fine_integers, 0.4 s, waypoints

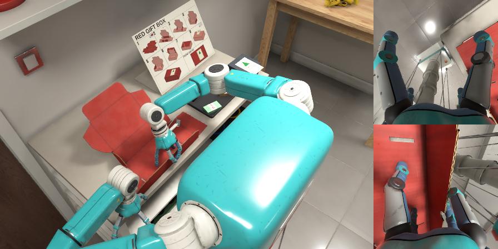R 333 -13 916, -42 -2 -91, -69 66 30, 71, tips 0 -72 123, 7 0 122, 0 12 124, -74 0 123. L 279 265 927, -3 10 -99, 98 19 0, 126, tips 0 84 116, 84 0 116, 0 -84 116, -84 0 116. Base. Camera -148 447 1901, 43 -48 -76, -76 -65 -2
33346,-1280,91562,11285,-24848,-2235,7126,0,-7232,12325,693,0,12189,0,1234,12362,-7382,0,12322,27879,26464,92696,-19431,-23565,-986,12610,0,8448,11584,8434,0,11600,0,-8435,11590,-8435,0,11590,0,0,0

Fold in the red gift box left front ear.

33211,-1445,90796,11173,-24501,-2325,7049,0,-7152,12363,112,0,11910,0,1199,12347,-6450,0,12701,29717,26380,90891,-18940,-23939,-969,12610,0,8395,11549,8538,0,11567,0,-8447,11625,-8448,0,11625,-3,1,-1
